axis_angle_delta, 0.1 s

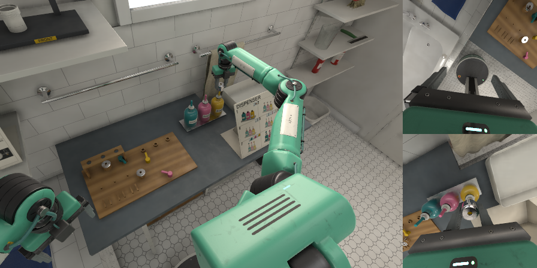R 516 -779 216, 0 0 -100, -59 -81 0, 39. L 454 122 371, 0 0 -100, 0 -100 0, 110. Base. Camera 149 98 957, 29 -56 -78, -84 -54 8

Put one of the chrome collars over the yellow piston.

right position: 0.0 0.1 -2.3; gripper: 2.9
left position: 0.0 0.0 0.0
base: 0.0 0.0 0.0
